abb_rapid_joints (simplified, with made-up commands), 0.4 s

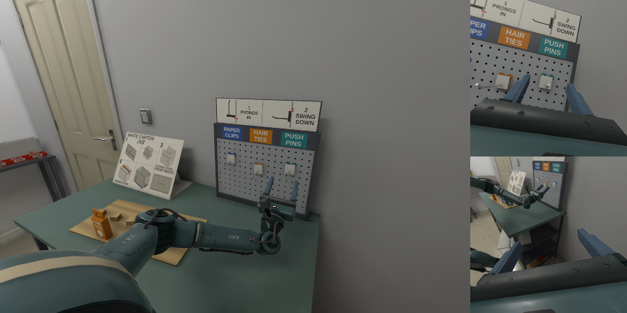R joints -4 47 32 119 -66 78 -60, 388 -293 251, 44 85 -28, 89 -38 26, 110. L joints 57 44 -82 84 -62 -71 123, 651 297 214, 85 22 48, 25 -97 0, 71. Torso joints 402. Base. Head 39 21. Camera 101 59 530, 72 59 -36, 64 -77 0
T_ROB_R: MoveAbsJ [-4.0,46.9,32.4,118.8,-65.7,78.4,-59.9], v10, fine, tool0;
T_ROB_R: g_MoveTo 110.0;
T_ROB_L: MoveAbsJ [56.8,43.7,-81.6,84.2,-61.9,-71.1,122.7], v10, fine, tool0;
T_ROB_L: g_MoveTo 71.2;
Set_torso [402.0];
Set_base [0.0,0.0,0.0];
Set_head [39.4,20.9];

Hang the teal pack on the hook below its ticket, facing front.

T_ROB_L: MoveAbsJ [59.0,50.1,-77.0,99.9,-37.1,-65.9,104.2], v200, fine, tool0;
